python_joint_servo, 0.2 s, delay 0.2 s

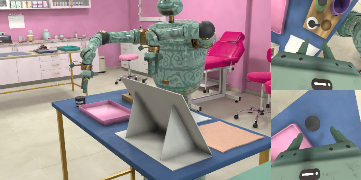R joints 104 28 -112 67 -113 84 -133, 638 -245 101, 15 -11 -98, -53 -85 1, 94. L joints 115 35 -100 120 131 -95 22, 402 102 203, -1 -7 -100, -100 0 1, 45. Torso joints 291. Base. Camera 1716 1184 527, -71 -66 -24, -68 74 -3
right.servo_j([1.813, 0.489, -1.955, 1.166, -1.967, 1.460, -2.317])
right.gripper.move(0.094)
left.servo_j([2.008, 0.609, -1.739, 2.091, 2.283, -1.662, 0.382])
left.gripper.move(0.045)
torso.move(0.291)
base.move(0.000, 0.000, 0.000)

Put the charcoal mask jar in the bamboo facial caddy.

right.servo_j([1.773, 0.429, -1.947, 0.993, -1.944, 1.428, -2.425])
left.servo_j([2.007, 0.610, -1.738, 2.090, 2.283, -1.662, 0.380])
